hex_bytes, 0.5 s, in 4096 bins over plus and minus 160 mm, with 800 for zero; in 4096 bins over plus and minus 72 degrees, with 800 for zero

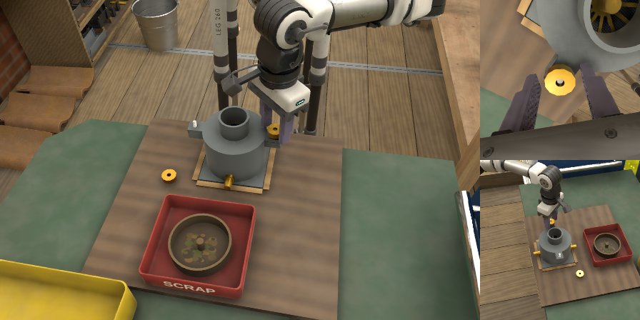R 50 541 525, -1 100 0, -58 0 81, 43. Camera 665, -2 77 64, 100 3 0

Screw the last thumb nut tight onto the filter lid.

84281D6AE8008017D59C1
